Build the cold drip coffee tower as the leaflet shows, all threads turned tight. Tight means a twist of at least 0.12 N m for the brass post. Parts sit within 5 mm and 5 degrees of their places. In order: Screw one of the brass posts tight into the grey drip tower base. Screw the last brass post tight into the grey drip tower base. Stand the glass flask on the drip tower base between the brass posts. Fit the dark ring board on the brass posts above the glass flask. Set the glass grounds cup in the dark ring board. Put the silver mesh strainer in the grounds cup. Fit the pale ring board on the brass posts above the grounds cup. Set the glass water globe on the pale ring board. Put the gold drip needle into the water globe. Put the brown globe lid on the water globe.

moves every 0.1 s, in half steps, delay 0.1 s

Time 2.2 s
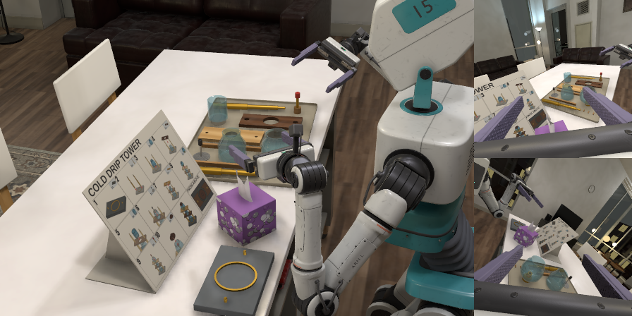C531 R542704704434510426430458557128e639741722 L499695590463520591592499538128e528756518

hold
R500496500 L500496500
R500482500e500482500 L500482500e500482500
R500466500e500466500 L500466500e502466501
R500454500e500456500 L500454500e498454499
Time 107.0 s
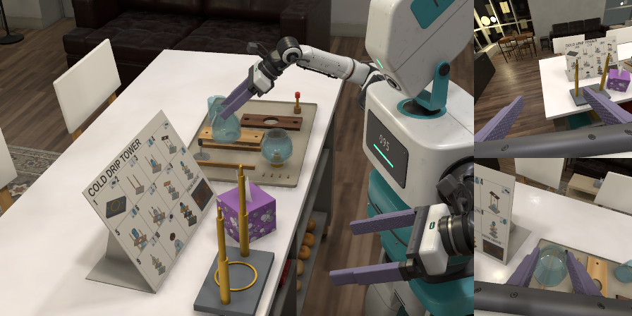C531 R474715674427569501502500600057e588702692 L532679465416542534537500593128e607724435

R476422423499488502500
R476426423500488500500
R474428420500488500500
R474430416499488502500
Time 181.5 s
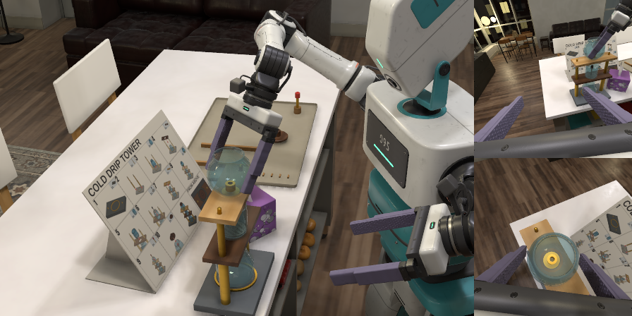C531 R481691541461587469437500578113e513642637 L532679465416542534537500593128e607723435

hold
R507488505
R515468511
R525446519
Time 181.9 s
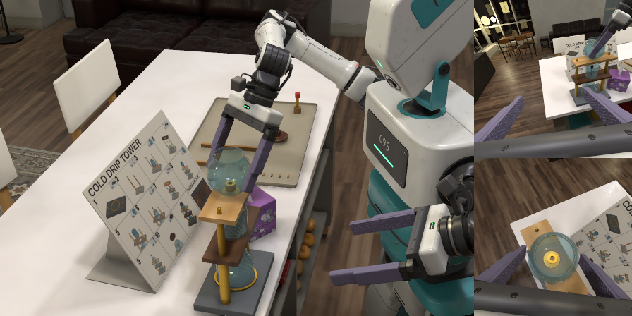C531 R482689542461587469437500578113e513642637 L532679465416542534537500593128e607723435

R532428526
R531430545499500502500
R525448571498500506500
R516472593495500507500
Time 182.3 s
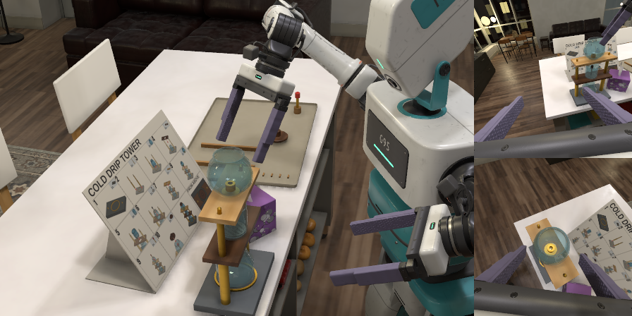C531 R489675550460586468437500578113e518638642 L532679465416542534537500593128e607723435

R507490603494500508500e542534604
R504500606494500510500e548546604
R504502606494500510500e552558599
R503500607494500510500e560564592
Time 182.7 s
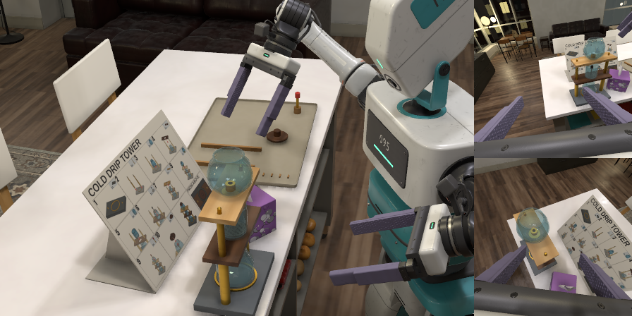C531 R490672573453581463437499578113e527645664 L532679465416542534537500593128e607724435

R503500607494500508500
R503502607494500508500
R501504607494502508500
R501508607495504507460
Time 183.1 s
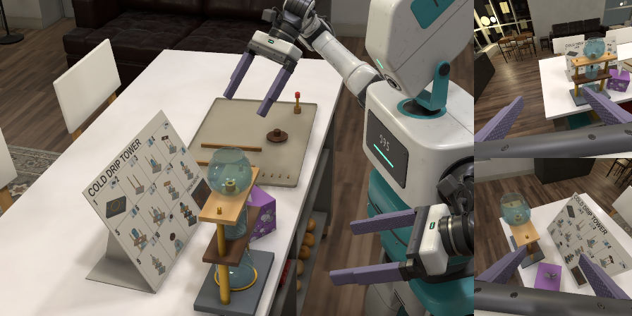C531 R491673597447574459437498578113e541661683 L532679465416542534537500593128e607724435

R501516607497508501460
R501528607500514494460
R500540604503522488460
R501548602504526484460
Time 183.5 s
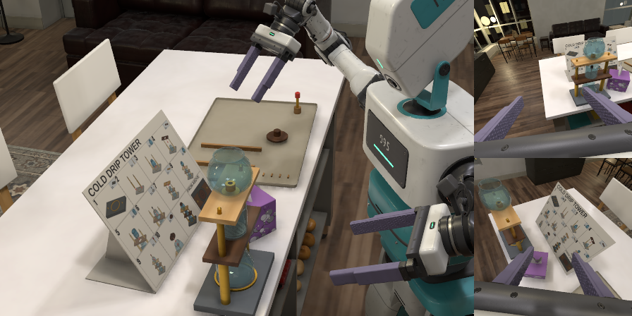C531 R491677620445574462443501582073e556677692 L532679465416542534537500593128e607724435

R506550602505528483466
R509550603503532482500e537538504
R513546605503534482500e532536502
R516544604502534484500e532534500
